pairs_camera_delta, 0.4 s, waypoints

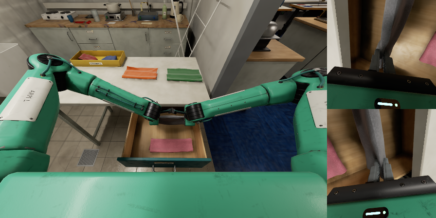R 140 53 687, 0 18 98, 0 -98 18, 9. L -51 51 694, 0 19 98, 0 98 -19, 9. Base. Head 0 52. Camera 1387, 0 -62 -79

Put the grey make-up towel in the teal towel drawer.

R: position x=-1 y=+12 z=+49 rotation rx=+1.1 ry=+0.2 rz=-0.2 grip=-4 | L: position x=-1 y=+14 z=+49 rotation rx=+0.7 ry=-0.2 rz=+0.1 grip=-3 | base forward=+0 left=+0 turn_left=+0.0 | head pan=+0.1 tilt=+0.0
